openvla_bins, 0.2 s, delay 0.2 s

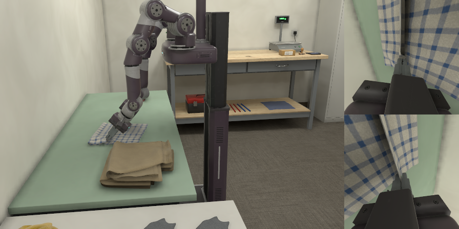R -295 31 1731, -60 65 48, -77 -63 -12, 6. L -310 109 1508, -61 72 33, 76 65 -2, 3. Base. Camera 759, -2 -95 -32

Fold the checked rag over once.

128 128 128 128 128 128 12 125 128 129 128 128 128 5 128 128 128
